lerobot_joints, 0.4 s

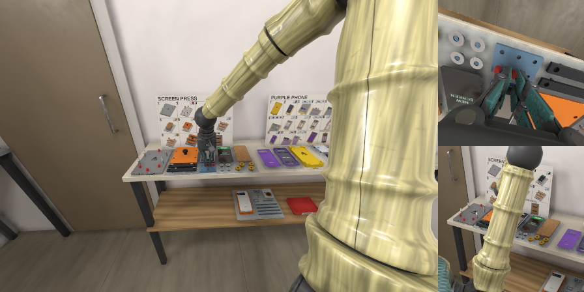R joints 164 20 1 120 -39 -40 55, 640 -341 34, 15 -9 -98, 52 85 0, 11. Torso joints 408. Base. Head -35 28. Camera 125 -52 432, 72 -50 -48, -57 -82 0
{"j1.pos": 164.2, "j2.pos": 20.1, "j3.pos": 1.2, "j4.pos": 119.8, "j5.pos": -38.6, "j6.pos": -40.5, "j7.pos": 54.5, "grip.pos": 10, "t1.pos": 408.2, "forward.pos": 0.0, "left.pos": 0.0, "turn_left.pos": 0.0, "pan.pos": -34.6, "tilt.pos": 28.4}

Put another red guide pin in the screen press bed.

{"j1.pos": 164.4, "j2.pos": 20.3, "j3.pos": 1.3, "j4.pos": 119.6, "j5.pos": -38.4, "j6.pos": -41.0, "j7.pos": 54.3, "grip.pos": 6, "t1.pos": 407.7, "forward.pos": 0.0, "left.pos": 0.0, "turn_left.pos": 0.0, "pan.pos": -34.5, "tilt.pos": 28.4}
